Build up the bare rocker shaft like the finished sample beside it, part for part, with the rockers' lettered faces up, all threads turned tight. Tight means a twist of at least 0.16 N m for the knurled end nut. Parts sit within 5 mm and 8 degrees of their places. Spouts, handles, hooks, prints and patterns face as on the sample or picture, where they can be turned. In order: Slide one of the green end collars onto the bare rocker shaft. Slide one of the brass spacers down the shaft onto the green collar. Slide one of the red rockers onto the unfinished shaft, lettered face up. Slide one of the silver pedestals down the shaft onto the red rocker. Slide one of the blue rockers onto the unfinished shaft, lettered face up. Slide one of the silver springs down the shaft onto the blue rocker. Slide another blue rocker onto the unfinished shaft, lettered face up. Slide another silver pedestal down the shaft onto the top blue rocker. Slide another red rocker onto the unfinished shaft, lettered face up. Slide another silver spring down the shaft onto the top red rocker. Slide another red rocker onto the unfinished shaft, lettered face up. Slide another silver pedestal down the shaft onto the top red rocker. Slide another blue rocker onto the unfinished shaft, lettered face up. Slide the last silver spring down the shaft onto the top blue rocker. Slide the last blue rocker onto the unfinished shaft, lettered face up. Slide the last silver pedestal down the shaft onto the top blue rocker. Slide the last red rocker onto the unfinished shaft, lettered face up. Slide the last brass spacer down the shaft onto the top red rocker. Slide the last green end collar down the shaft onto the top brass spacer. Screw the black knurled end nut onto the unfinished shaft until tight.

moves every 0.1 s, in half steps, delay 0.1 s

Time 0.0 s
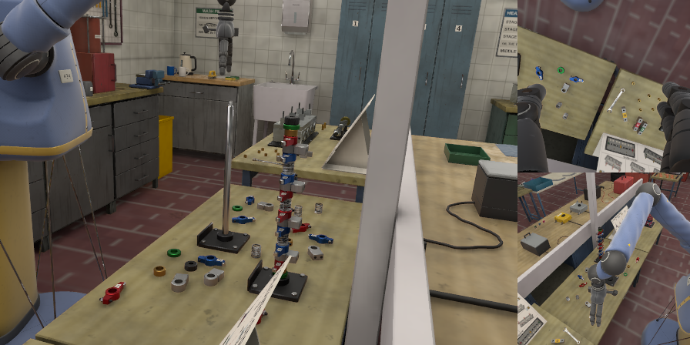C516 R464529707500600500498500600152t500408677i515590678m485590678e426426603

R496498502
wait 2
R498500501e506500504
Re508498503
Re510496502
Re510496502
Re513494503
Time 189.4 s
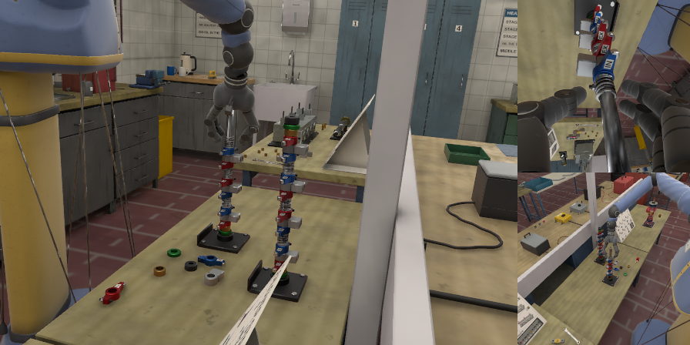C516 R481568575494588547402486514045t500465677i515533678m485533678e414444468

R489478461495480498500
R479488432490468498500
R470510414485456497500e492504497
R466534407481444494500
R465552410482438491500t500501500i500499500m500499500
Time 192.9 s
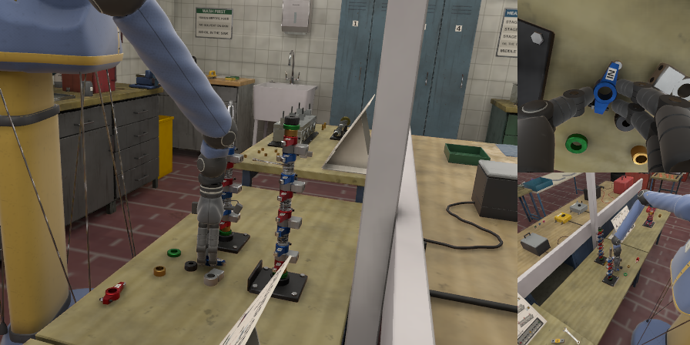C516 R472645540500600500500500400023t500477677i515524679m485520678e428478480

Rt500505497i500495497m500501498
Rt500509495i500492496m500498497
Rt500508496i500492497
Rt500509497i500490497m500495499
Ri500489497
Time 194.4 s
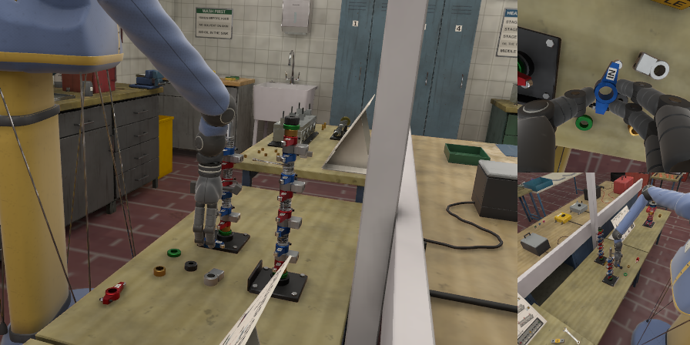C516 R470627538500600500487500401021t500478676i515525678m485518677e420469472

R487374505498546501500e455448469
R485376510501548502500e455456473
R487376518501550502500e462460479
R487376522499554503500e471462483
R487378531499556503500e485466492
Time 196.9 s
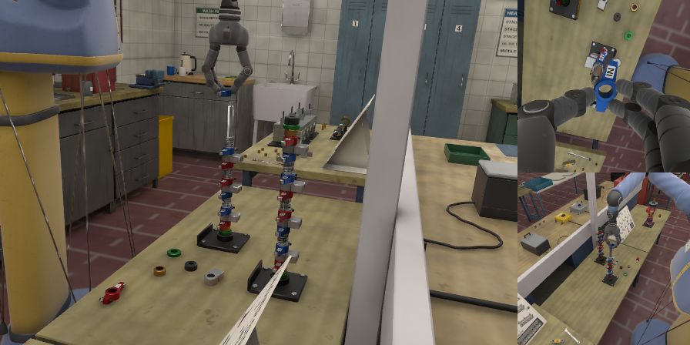C516 R477533578500600500400500506020t500478676i515524678m485517677e435422484

R507506501e499488503
R500512500e497492499
R496516502
R496522502
R497524504499502498500
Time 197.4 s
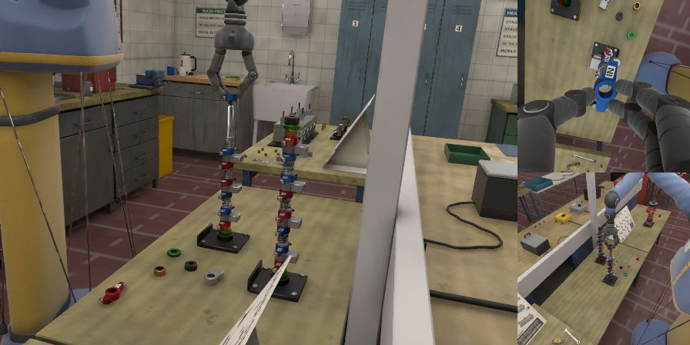C516 R480537577500600500400500509020t500478676i515524678m485517677e436418486

R497528504
R497532504500500500500i500488496m500498499
R498540501
R496548502e506526499
R496552502
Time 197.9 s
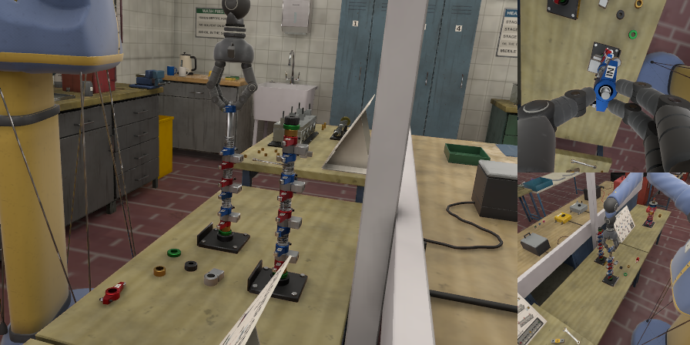C516 R480546577500600500400500510020t500478676i515524678m485517677e438424486

R497556504
R497556504e507548496
R496542502e501542493
R496522502
hold
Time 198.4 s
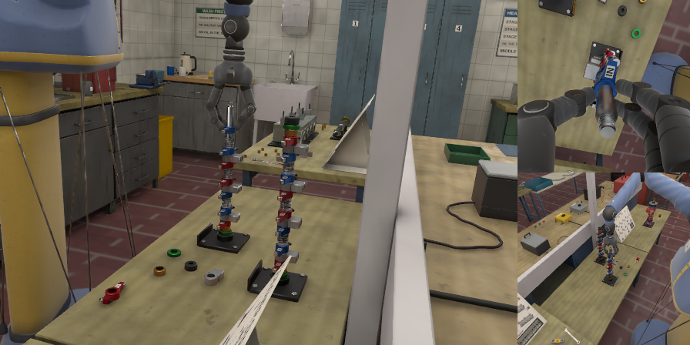C516 R481560577499600500400499510020t500478676i515524678m485517677e441432487

R497498504
hold
hold
Rt500504499i500494498m500499500
Rt500499500i500499500m500499500
Rt500499500i500501500m500502500
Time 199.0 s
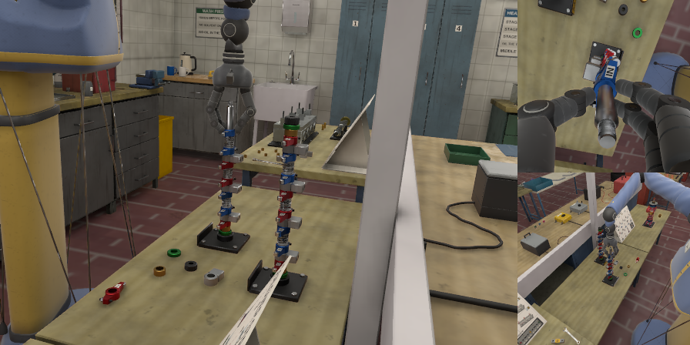C516 R480561577500600500400500510020t500478677i515524678m485517677e441433487

Rt500498500i500503500m500503500
Rt500497500i500504500m500505500
Rt500492500i500508500m500510501
Rt500490500i500508500m500513501
Ri500504500
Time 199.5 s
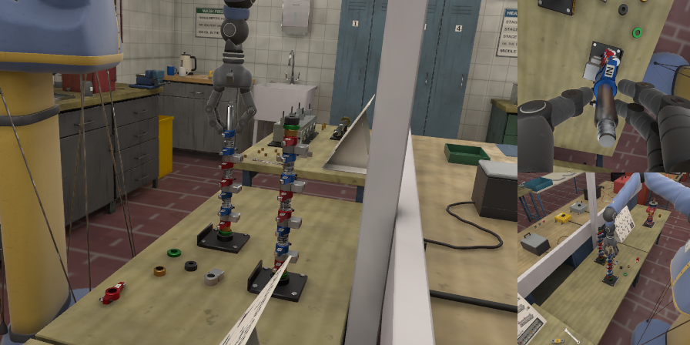C516 R480561577500600500400500510030t500473677i515529678m485522677e441433487

hold
Rm500503501
hold
Rm500501500
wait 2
R492484488500514500500
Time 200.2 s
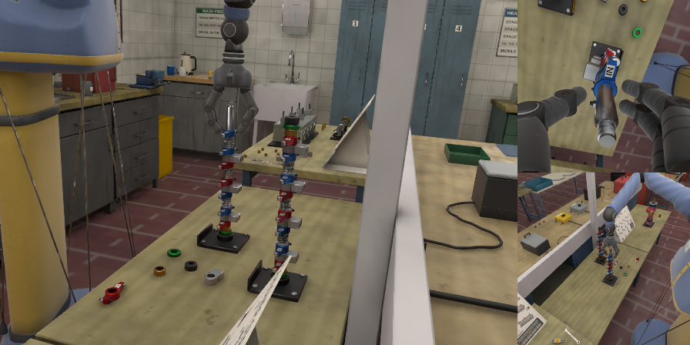C516 R480561577500600500400500510046t500465677i515533678m485533678e441433487

R483472471500528500500
R473472447500546500500
R464480429500560500500
R457494421502572499500e404516435
R459510424504576498500t500501500i500499500m500499500e401524438
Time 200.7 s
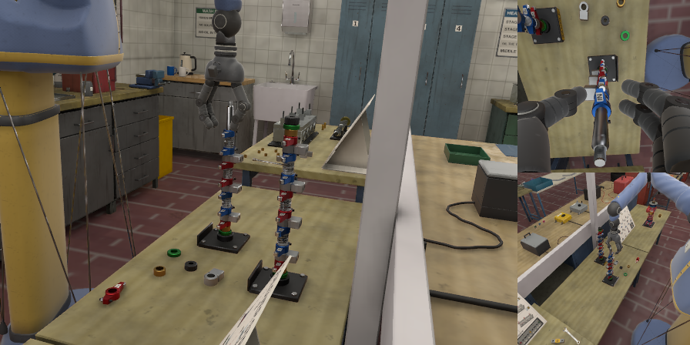C516 R475556564500600501411500546046t500465677i515533678m485533678e429434477

R461526432504578498500e403532442
R466536441504576498500e413538452
R473548451503576496500e427536463
R481556458503578496500
R487560466502578495500
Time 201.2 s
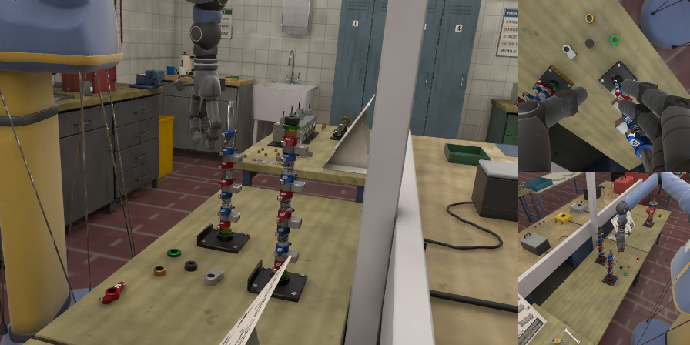C516 R466566548504600503464498593044t500466677i515533678m485532678e406441464

R492562471501580493500
R495562473501578493500e478528493
R498562474501578493500e489522496
R503562476501578493500e501520502
R504564478499580494500
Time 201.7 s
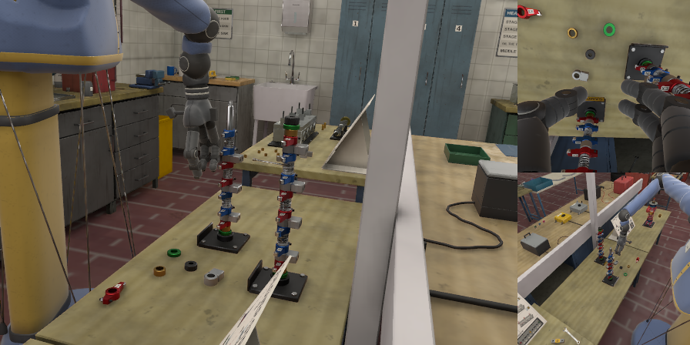C516 R466582540510600500528497596044t500466677i515533678m485532678e401449461

R509562478497580495500
R508562476498578496500
R511564472498578496500
R512564471498578496500e533528517
R513566469499580498500e537526519
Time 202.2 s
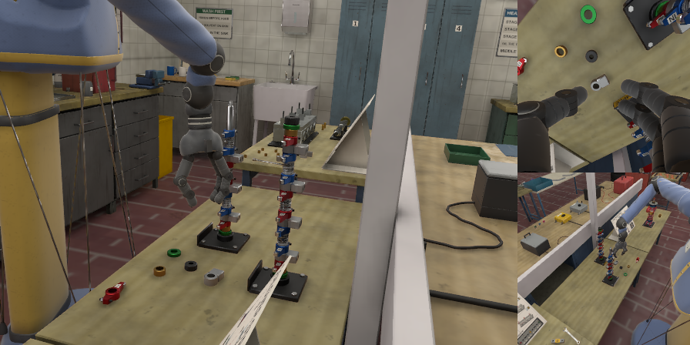C516 R469602532509599490588496546044t500466677i515533678m485532678e408456465

R514566466500580500500e532532519
R514570461500580500500e530534519
R516572461499578498500
R516572456499574498500
R516570456499566498500
